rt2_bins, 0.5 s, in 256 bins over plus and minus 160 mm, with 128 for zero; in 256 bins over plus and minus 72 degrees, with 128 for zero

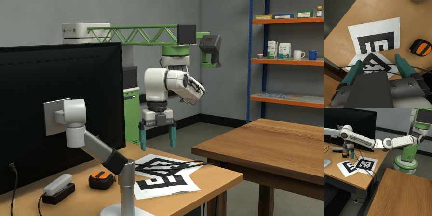R 688 -560 876, 0 0 -100, -51 -86 0, 94. Camera 1476 -1463 1250, -63 75 -20, 76 64 -2

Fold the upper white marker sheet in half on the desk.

1 128 128 128 128 128 128 0
